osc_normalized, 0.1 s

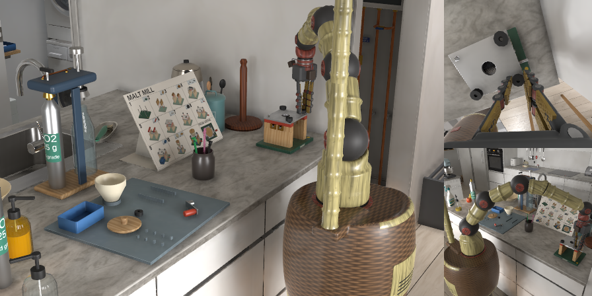R 500 -560 146, 0 0 -100, -29 -96 0, 26. Base. Camera -794 1714 990, 56 -75 -36, -80 -60 0

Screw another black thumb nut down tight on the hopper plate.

[0.000, 0.000, 0.000, 0.000, 0.001, -0.075, 0.45, 0.000, 0.000, 0.000]
